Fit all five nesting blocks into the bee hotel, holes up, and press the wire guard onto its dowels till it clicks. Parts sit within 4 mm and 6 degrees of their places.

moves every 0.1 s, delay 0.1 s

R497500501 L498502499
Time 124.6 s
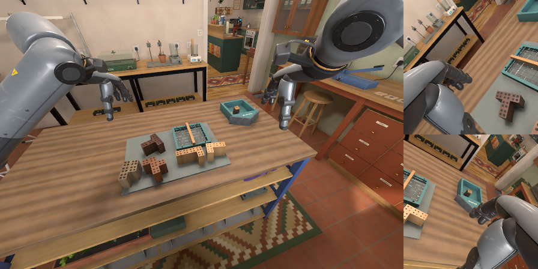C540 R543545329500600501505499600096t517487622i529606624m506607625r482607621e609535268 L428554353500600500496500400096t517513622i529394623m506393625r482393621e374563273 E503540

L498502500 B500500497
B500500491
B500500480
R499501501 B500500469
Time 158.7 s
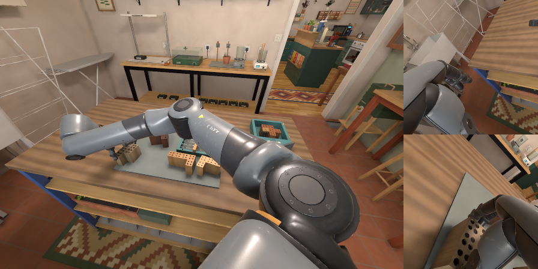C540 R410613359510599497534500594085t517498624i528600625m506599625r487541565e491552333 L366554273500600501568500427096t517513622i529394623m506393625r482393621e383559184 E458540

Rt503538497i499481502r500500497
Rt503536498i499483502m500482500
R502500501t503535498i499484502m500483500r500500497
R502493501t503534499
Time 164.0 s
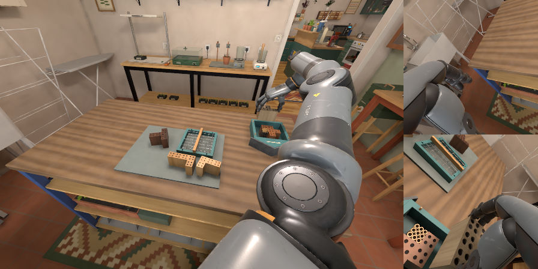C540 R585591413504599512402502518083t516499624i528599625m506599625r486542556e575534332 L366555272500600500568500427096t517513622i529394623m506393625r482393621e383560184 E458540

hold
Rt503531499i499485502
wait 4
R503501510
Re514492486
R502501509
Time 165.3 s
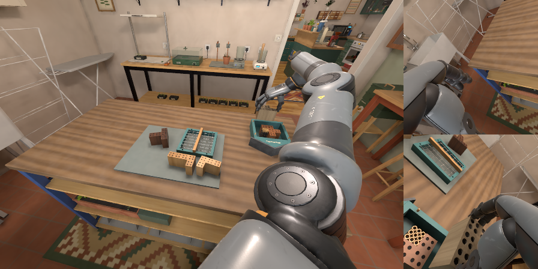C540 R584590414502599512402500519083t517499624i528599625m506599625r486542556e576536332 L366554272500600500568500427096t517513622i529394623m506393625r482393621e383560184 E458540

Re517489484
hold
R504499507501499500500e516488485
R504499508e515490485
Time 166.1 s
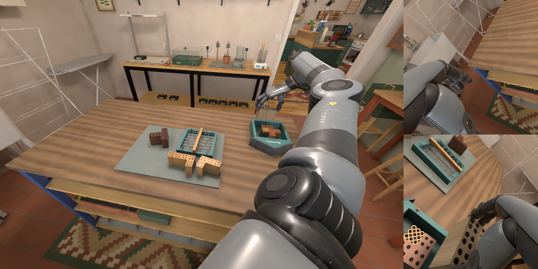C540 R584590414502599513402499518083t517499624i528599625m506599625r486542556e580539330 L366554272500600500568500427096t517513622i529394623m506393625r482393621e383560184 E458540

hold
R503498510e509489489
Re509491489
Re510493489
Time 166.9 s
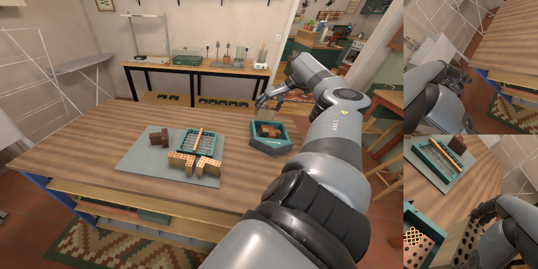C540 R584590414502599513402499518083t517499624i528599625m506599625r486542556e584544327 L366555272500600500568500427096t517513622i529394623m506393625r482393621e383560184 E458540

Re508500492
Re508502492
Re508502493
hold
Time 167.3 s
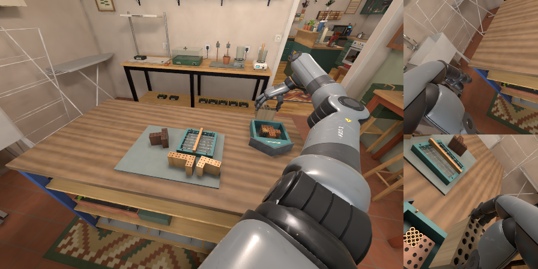C540 R584590414501599513402499518083t517499624i528599625m506599625r486542556e585548327 L366555272500600500568500427096t517513622i529394623m506393625r482393621e383560184 E458540

R506501509
hold
hold
R506502509
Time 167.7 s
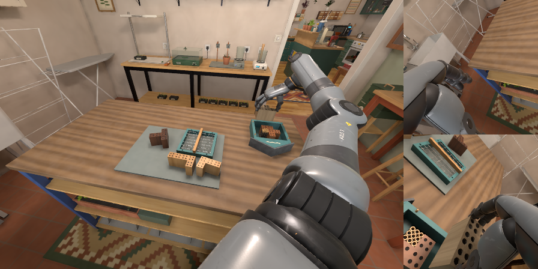C540 R584591414502599513402499519083t517499624i528599625m506599625r486542556e585550327 L366555272500600500568500426096t517513622i529394623m506393625r482393621e383560184 E458540

R509512508501500500500
R511522506501500499500
R510519507
hold
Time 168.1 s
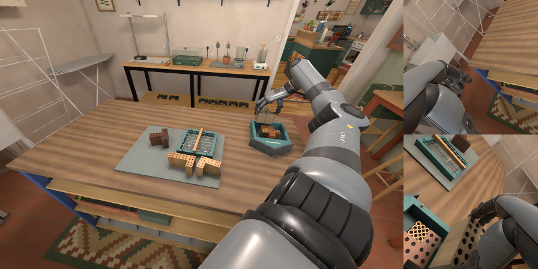C540 R586596413502599514402500518083t517499624i528599625m506599625r486542556e586552326 L366555272500600500568500427096t517513622i529394623m506393625r482393621e383560184 E458540

R505503509
R505503508
R505505508
R506507509
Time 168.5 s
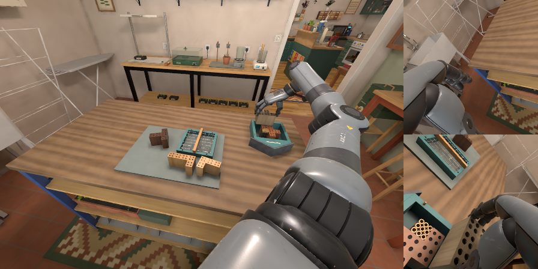C540 R586598413503599514402500518083t517499624i528599625m506599625r486542556e587553325 L366555272500600501568500426096t517513622i529394623m506393625r482393621e383560184 E458540

R506510508
R505512507
R505512507
R505510507
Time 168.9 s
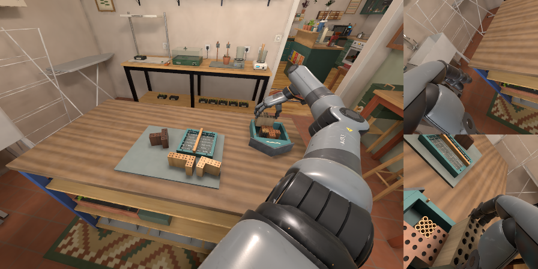C540 R586602413503599514402500518083t517499624i528599625m506599625r486542556e587554324 L366555272500600500568500426096t517513622i529394623m506393625r482393621e383560183 E458540

R505507508
hold
hold
hold
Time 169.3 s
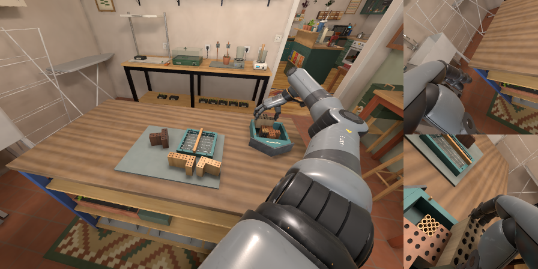C540 R586604413503599514402500518083t517499624i528599625m506599625r486542556e587556324 L366555272500600500568500427096t517513622i529394623m506393625r482393621e383560184 E458540

hold
R506501508
R507502507
R507502507
R507502507
R506501507
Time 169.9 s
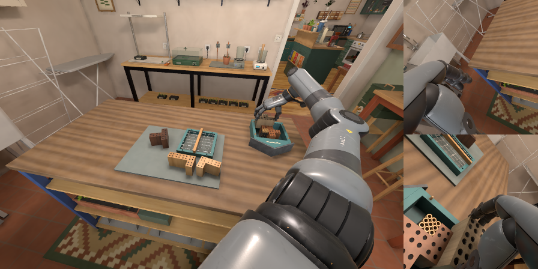C540 R586604412503599514402500518083t517499624i528599625m506599625r486542556e588556324 L366555272500600500568500427096t517513622i529394623m506393625r482393621e383560184 E458540

hold
hold
R504508509498500500500
R503515510497500500500
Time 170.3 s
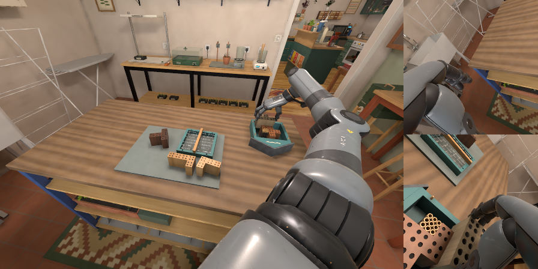C540 R587605412503599514402500518083t517499624i528599625m506599625r486542556e588556324 L366555272500600500568500427096t517513622i529394623m506393625r482393621e383560183 E458540

R504521510
R505521509t502523501i500488502m499488500
R506516508t500508501i500496501m500496500
R506509508t500499500i500501500m500501500
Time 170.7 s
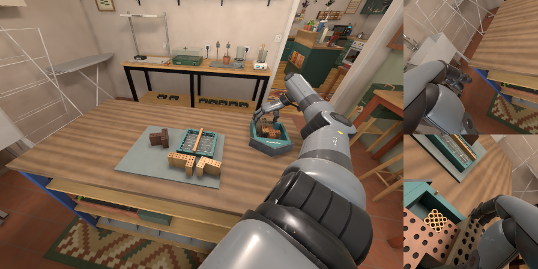C540 R586612412503599511402501518083t517499624i528599625m506599625r486542556e585559326 L366555272500600500568500426096t517513622i529394623m506393625r482393621e383560183 E458540

R505505508t500499500m500502500
Rt500499500i500502500m500502500
Rt500499500i500502500m500502500
Rt501498500i500503499m500503500
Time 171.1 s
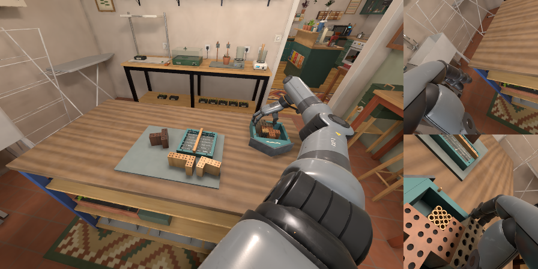C540 R586614412503599511402501518089t516495623i529601625m506600625r486542556e584560327 L366555272500600501568500427096t517513622i529394623m506393625r482393621e383560184 E458540

Ri500501500m500502500
Ri500499500
R506500509
R506489509t500498500r500499503
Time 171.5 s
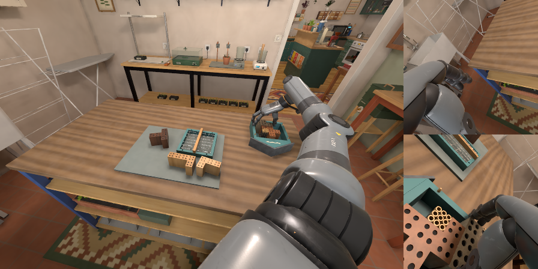C540 R586614412503599511402501518093t517493623i529602625m506603625r486542556e584560327 L366555272500600501568500427096t517513622i529394623m506393625r482393621e383560184 E458540

R504477508t500504501i500498500m500497500r500498511
R497474500499497501500t500511500i499492500m500492500e521475482 Le503504489
R488479490498493501500t500513500i499488500m500488500 Le503508491
R478488482498488501500t500510500i499489500m500488500
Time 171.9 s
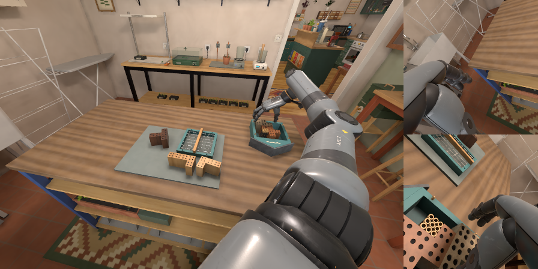C540 R585605411502599511401500517086t517497624i528598625m506600625r487540565e587556324 L366555272500600500568500426096t517513622i529394623m506393625r482393621e383560183 E458540

R469495477498484501500t500510500i499489500m500488500
R462500471497480500500t500506500i499488500m500488500
R458502466497478500500t500505500i499490500m500490500e518493479
R457502464497477501500t500504500i500496500m500495500e515498479
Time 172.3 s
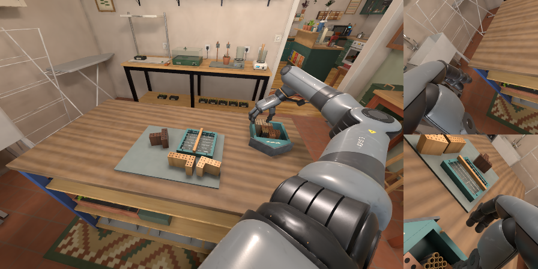C540 R571601399500600509400500494057t517510624i527583625m506584625r487540567e595550316 L366555273500600501568500426096t517513622i529394623m506393625r482393621e383561184 E458540

R456501462497476501500i500498500m500497500e511501484
R456500462498477500500t500503500e509500487 Le503505489
R456502461497477500500t500499500e506502492
R456500461498477500500t500506499i500496499m500496499r500500499e503498497
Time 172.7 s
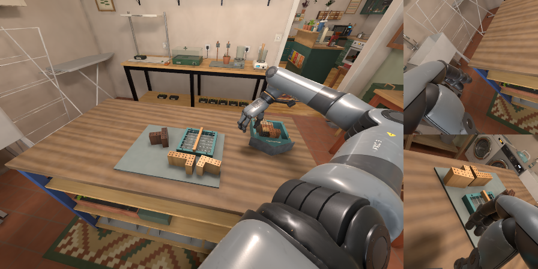C540 R555599384498600506406500465049t517513624i526578625m506579625r487540567e599548311 L366554273500600501568500427096t517513622i529394623m506393625r482393621e383560185 E458540

R456502461498477500500t500502500i500499500m500499500r500499500e500497500
R455501461498477500500t500505500i500498500m500498500r500500499e496492505
R455501461498477500500t500499500i500502500m500502500r500500501e492487509
R456502461498478500500t500499500e488483513
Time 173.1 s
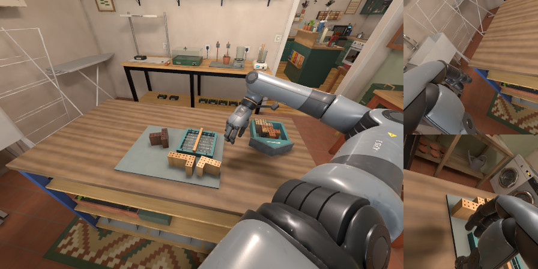C540 R535600367498600503423500436043t517516623i526576625m506576624r487540567e598548312 L366555272500600500568500427096t517513622i529394623m506393625r482393621e383560184 E458540

R457502462498479499500e483476516
R463502468499481500500e478469517
R470505475499485500500r500500499e476467515
R480507483499490500500
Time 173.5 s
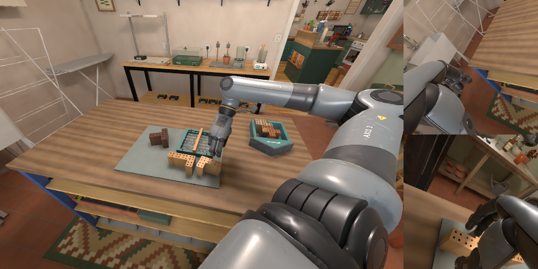C540 R515600348499600501451500413045t517516624i526578624m506578624r487540567e592538318 L366555272500600500568500427096t517513622i529394623m506393625r482393621e383560184 E458540

R488507490500494500500
R495505496500497501500
hold
R500501502
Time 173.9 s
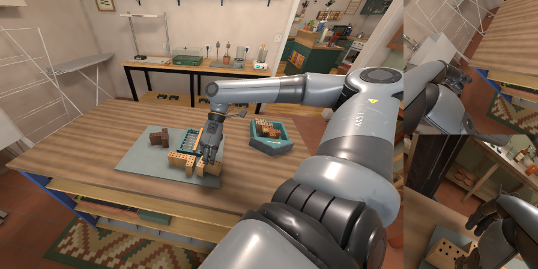C540 R509602342500600500460500408045t517516624i526578624m506578624r487540566e586530321 L366555273500600500568500427096t517513622i529394623m506393625r482393621e383560184 E458540

hold
hold
hold
hold
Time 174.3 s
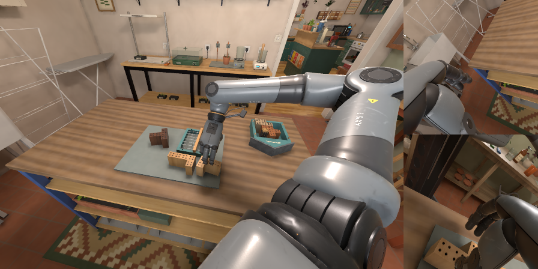C540 R508602342499600500460500408045t517516624i526578624m506578624r487540566e586530321 L366555273500600501568500426096t517513622i529394623m506393625r482393621e383560184 E458540

hold
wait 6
R503512505499499499500
R505522509499498498500t500502500i500498500m500498500
R503525507t500506500
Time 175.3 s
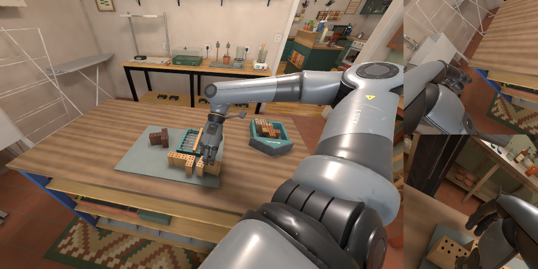C540 R509603343500600500461499408045t517516624i526578624m506578624r487540566e584528322 L366555273500600501568500426096t517513622i529394623m506393625r482393621e383560184 E458540

R500523504t500502500
R500517502t500506500i499494500m500494500
R501511501t500510500i499489500m500489500
Rt500506499i500498500m500498500
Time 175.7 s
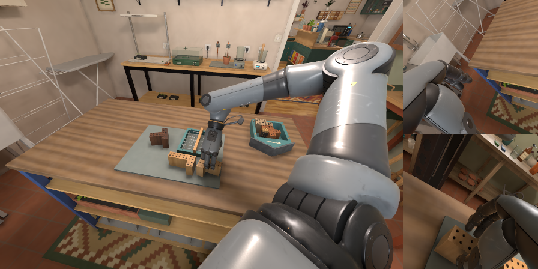C540 R510612344501600499462500407036t517521624i526573624m506573624r487540566e575521324 L366555272500600500568500427096t517513622i529394623m506393625r482393621e383560184 E458540

Rt501519495i499492498m500492497r500500498
Rt503530489i499487496m500487495r500500497
Rt504534486i499482495m500483494
Rt504532487m500484494r500500497
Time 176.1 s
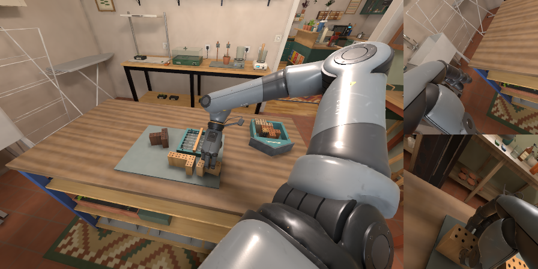C540 R510613344501600499462500407023t517529622i526569624m506569624r487540564e575521324 L366555272500600500568500427096t517513622i529394623m506393625r482393621e383560184 E458540

Rt504533486i498481494m500482493r500500497
hold
Rm500483493r500500497
Rt504532487i499483495m500484494
Rt504530487i499484495m500485494r500501497
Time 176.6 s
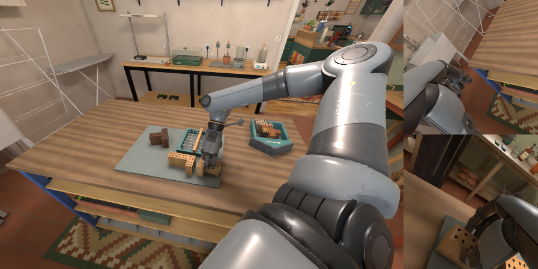C540 R510613344501600499462500407023t516529623i525568624m506568624r487540561e575521324 L366555272500600500568500427096t517513622i529394623m506393625r482393621e383560184 E458540

R499502502t504529489
R498502502t504528490i499485496m500486495r500501498
Rt504527490r500501499
Rt504526490i499486496m500487495r500501499
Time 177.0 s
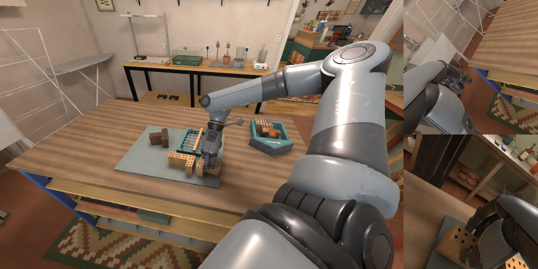C540 R509613344501600499462500407023t517529623i525568624m506568624r487541558e574521325 L366555273500600501568500426096t517513622i529394623m506393625r482393621e383560184 E458540

Rr500501499
Rt503525491
R500497502
R500489502
R500477501
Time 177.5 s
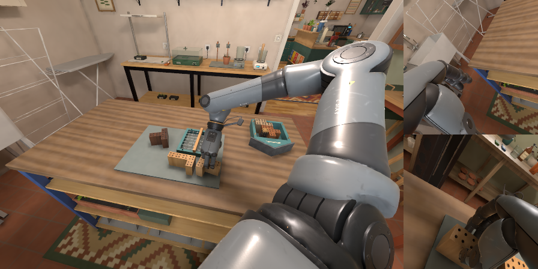C540 R509612344501600499462500407023t517529623i525568624m506568624r486543556e575521324 L366555272500600500568500427096t517513622i529394623m506393625r482393621e383560184 E458540

R500465501
R500463502
R501471502
R502481503500502500500
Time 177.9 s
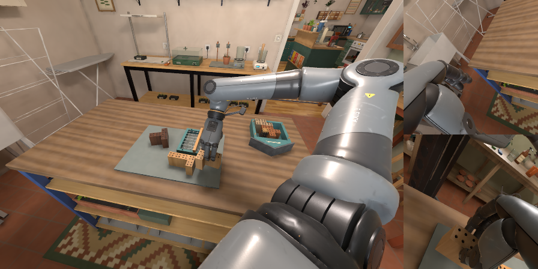C540 R509601344501600499462500408023t517529623i525568624m506568624r486543556e584528321 L366555273500600501568500426096t517513622i529394623m506393625r482393621e383560184 E458540

R503488505500507500500
R506494508500513500500
R510498510500519500500e516524491
R513500513500524500500e518526487
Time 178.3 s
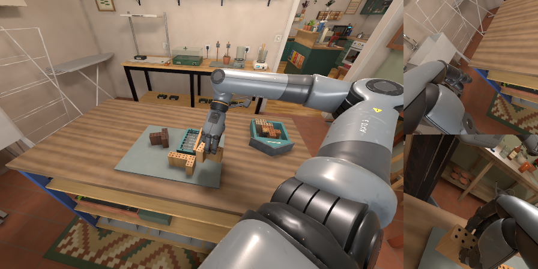C540 R510593346501600500453500412023t517529623i525568624m506568624r486543556e590537319 L366555272500600501568500426096t517513622i529394623m506393625r482393621e383560184 E458540

R515501516500528500500e519525482
R515501518500531500500e518524480
R515501518500532500500e516520479
R515500519500531500500e514513480
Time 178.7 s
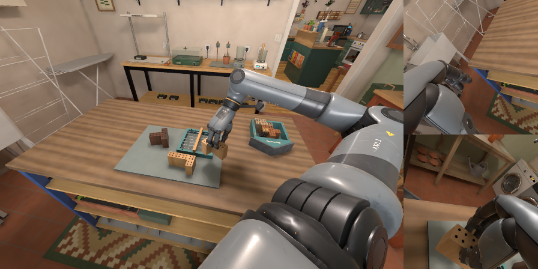C540 R516592351501600499425500434023t517529623i525568624m506568624r486543556e598549312 L366554272500600501568500426096t517513622i529394623m506393625r482393621e383560184 E458540

R516501520500531500500e512511480
R516501521501531500500e512509479
R516501521501531500500e511506479
R516502522501531500500
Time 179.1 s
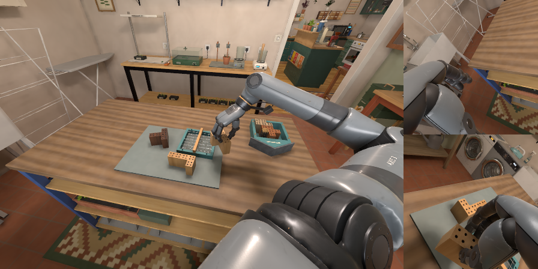C540 R523592360500600499402500481023t517529623i525568624m506568624r486543556e604555303 L366555272500600501568500426096t517513622i529394623m506393625r482393621e383560184 E458540

R516501523501531500500e507511483
R517501524501531500500e505511486
R517501524500532500500e504510488
R518502524500532500500e502510491
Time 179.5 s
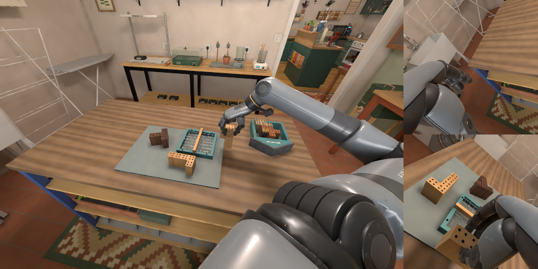C540 R530592369500600500404500527023t517529623i525568624m506568624r486543556e607560296 L366555272500600501568500426096t517513622i529394623m506393625r482393621e383560184 E458540

R517502524501531499500
R518502525501531499500
R518501524501531499500e499506499
R518501523501532499500e498508501
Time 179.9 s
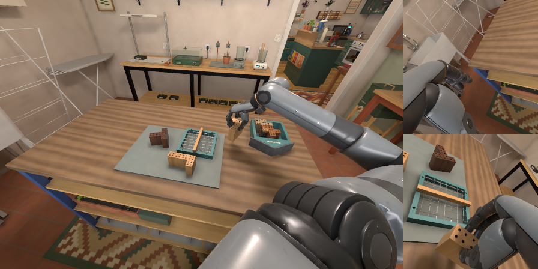C540 R538592379500600500427500568023t517529623i525568624m506568624r486543556e608562293 L366554272500600501568500427096t517513622i529394623m506393625r482393621e383560184 E458540

R518502522500532499500e499500503
R518502519500531499500e500493504
R518502517500532499500e499493506
R518502514500532499500e499490507
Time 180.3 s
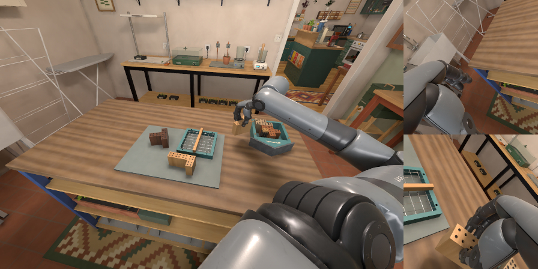C540 R545592386500600500461500592023t517529623i525568624m506568624r486543556e607564294 L366555272500600501568500426096t517513622i529394623m506393625r482393621e383560184 E458540

R517501512500532499500
R517502508500531498500
R516502505500532498500
R515502504500532499500
